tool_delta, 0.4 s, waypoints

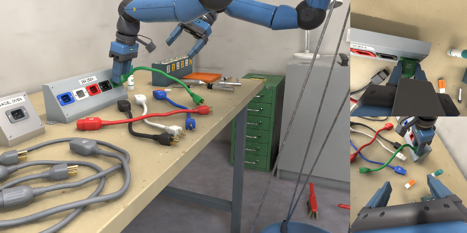R 17 125 1176, -64 69 -35, -73 -39 56, 94. L -189 213 1080, -23 97 12, 44 0 90, 34. Camera 291, 0 31 95, 100 1 0

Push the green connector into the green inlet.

R500500500500500500500 L500500500500500500514
